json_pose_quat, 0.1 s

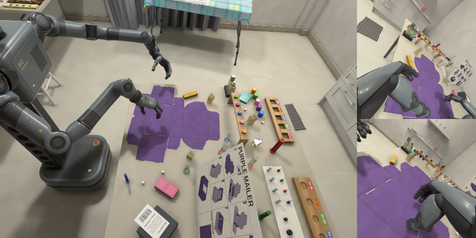R 634 -65 88, 2 -2 -100, 100 -1 2, 56, tips 17 11 124, 27 83 125, 6 84 125, -16 84 121. L 680 202 136, -12 -97 -23, -90 0 44, 81, tips 17 3 124, 28 -94 125, 6 -95 124, -17 -96 121. Base. Camera 719 -745 941, 6 60 -80, 100 -2 6
{"right": {"position": [0.634, -0.065, 0.088], "rotation": [0.015, 0.709, 0.705, 0.003], "gripper": 0.056, "thumb": [0.017, 0.011, 0.124], "index": [0.027, 0.083, 0.125], "middle": [0.006, 0.084, 0.125], "ring": [-0.016, 0.084, 0.121]}, "left": {"position": [0.680, 0.202, 0.136], "rotation": [0.546, 0.642, -0.451, 0.294], "gripper": 0.081, "thumb": [0.017, 0.003, 0.124], "index": [0.028, -0.094, 0.125], "middle": [0.006, -0.095, 0.124], "ring": [-0.017, -0.096, 0.121]}, "base": [0.000, 0.000, 0.000]}

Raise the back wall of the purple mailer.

{"right": {"position": [0.633, -0.064, 0.064], "gripper": 0.057, "thumb": [0.017, 0.010, 0.124]}, "left": {"gripper": 0.075, "thumb": [0.017, -0.004, 0.125], "index": [0.028, -0.090, 0.126], "middle": [0.006, -0.093, 0.125]}}
